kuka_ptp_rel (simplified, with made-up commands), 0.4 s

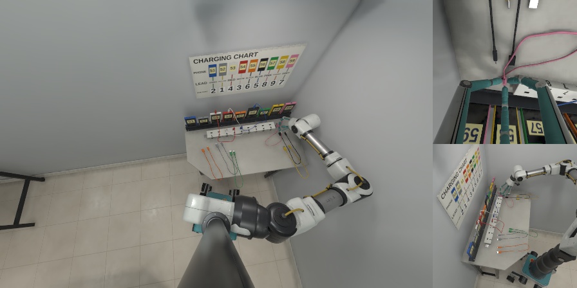R joints 68 62 -84 97 76 -52 -57, 657 -342 40, 35 23 -91, -10 97 21, 15, tips 0 -14 200, 12 7 199, -12 7 200. Torso joints 431. Base. Camera 37 1 1080, 35 8 -93, 20 -98 -1

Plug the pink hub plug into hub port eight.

PTP_REL {A1 -4.11, A2 3.85, A3 0.88, A4 2.55, A5 -1.45, A6 9.95, A7 -0.76}
GRIP(12.0)
SET_thumb({thumb_x 0.0, thumb_y 2.4, thumb_z -0.4})
SET_index({index_x -1.3, index_y -0.6, index_z -0.8})
SET_middle({middle_x 1.0, middle_y -0.5, middle_z -0.5})
